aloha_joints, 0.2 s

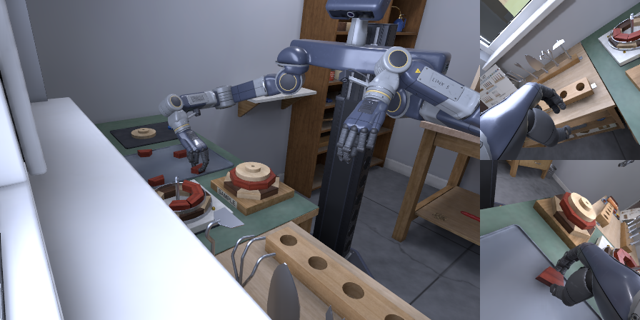R joints 67 70 -80 71 105 -93 -90, 451 -333 29, 0 0 -100, -7 100 0, 21, tips 14 28 124, 22 64 126, 8 65 125, -10 40 60, -21 40 54. L joints 59 94 -59 124 77 -97 61, 412 191 235, 0 0 -100, -100 0 0, 30, tips 15 -24 124, 24 -69 125, 7 -70 125, -10 -40 66, -22 -39 59. Torso joints 480. Base. Camera 1125 443 533, -69 -59 -42, -66 75 4
[1.028, 1.639, -1.022, 2.156, 1.347, -1.699, 1.058, 0.31, 0.015, -0.024, 0.124, 0.024, -0.069, 0.125, 0.007, -0.070, 0.125, -0.010, -0.040, 0.066, -0.022, -0.039, 0.059, 1.165, 1.225, -1.394, 1.245, 1.835, -1.624, -1.566, 0.22, 0.014, 0.028, 0.124, 0.022, 0.064, 0.126, 0.008, 0.065, 0.125, -0.010, 0.040, 0.060, -0.021, 0.040, 0.054, 0.480, 0.000, 0.000, 0.000]

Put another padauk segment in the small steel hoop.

[1.029, 1.637, -1.023, 2.158, 1.346, -1.698, 1.058, 0.32, 0.015, -0.025, 0.124, 0.024, -0.070, 0.125, 0.007, -0.070, 0.125, -0.010, -0.040, 0.066, -0.021, -0.039, 0.059, 1.163, 1.264, -1.387, 1.258, 1.872, -1.631, -1.533, 0.07, 0.020, 0.068, 0.105, 0.020, 0.041, 0.116, 0.005, 0.046, 0.116, -0.010, 0.040, 0.058, -0.021, 0.040, 0.053, 0.481, 0.000, 0.000, 0.000]
